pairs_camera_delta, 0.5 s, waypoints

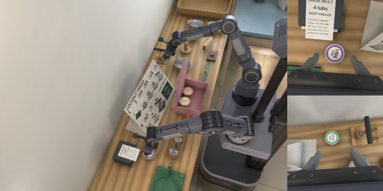R 145 -262 1763, -28 44 85, 34 -79 51, 80. L 27 314 1465, -9 51 85, 34 -79 51, 90. Base. Camera 1464, -10 -57 -81

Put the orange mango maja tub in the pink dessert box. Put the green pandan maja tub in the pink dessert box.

R: position x=-63 y=+43 z=+80 rotation rx=-0.4 ry=+1.1 rz=-0.8 | L: position x=+0 y=+4 z=+7 | base forward=+0 left=+0 turn_left=+0.0
